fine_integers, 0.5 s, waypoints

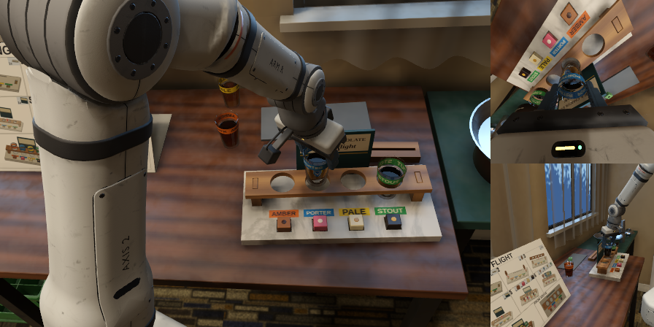R 536 -66 147, 28 -7 -96, 24 97 0, 53. Base. Camera 31 -256 789, 52 37 -77, 47 -88 -10
53599,-6574,14704,3416,28281,-499,5331,0,0,0

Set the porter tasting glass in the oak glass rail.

53831,-6815,11601,3413,28280,-499,4536,20,0,0
